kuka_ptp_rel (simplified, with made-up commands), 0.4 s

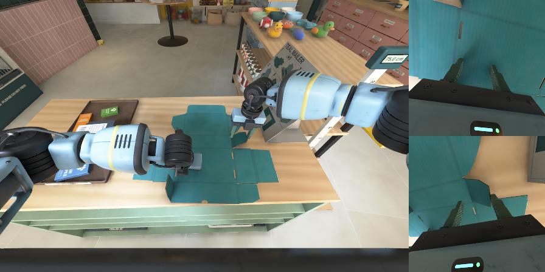R joints 117 25 -108 74 -82 68 -132, 597 -148 62, 0 9 -100, -3 -100 -9, 61. L joints 100 25 -98 108 -126 80 -94, 472 63 17, 28 -1 -96, -5 -100 0, 60. Torso joints 391. Base. Head 0 50. Camera 194 -1 540, 64 0 -77, 0 -100 0

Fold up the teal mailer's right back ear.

R: PTP_REL {A1 -2.94, A2 3.95, A3 0.99, A4 -0.01, A5 0.68, A6 -3.25, A7 -4.42}
R: GRIP(60.2)
